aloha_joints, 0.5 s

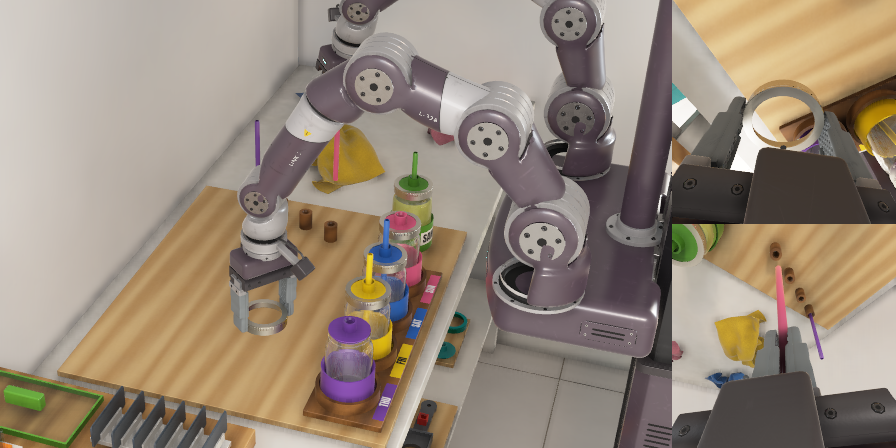R joints 0 11 21 96 -17 40 -125, 487 -232 319, 21 -19 -96, 68 73 0, 9. L joints 0 33 27 89 0 30 -40, 476 192 151, 2 0 -100, -63 -77 -1, 72. Torso joints 742. Base. Camera -24 1515 1211, 24 -81 -53, -96 -29 2
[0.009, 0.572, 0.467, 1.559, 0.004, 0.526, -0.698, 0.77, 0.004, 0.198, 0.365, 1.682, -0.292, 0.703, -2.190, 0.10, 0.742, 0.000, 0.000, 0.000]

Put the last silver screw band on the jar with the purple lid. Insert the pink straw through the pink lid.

[0.011, 0.173, 0.552, 1.970, 0.006, 0.442, -0.701, 0.64, -0.256, -0.211, 0.362, 2.035, -0.291, 0.802, -2.066, 0.07, 0.742, 0.000, 0.000, 0.000]
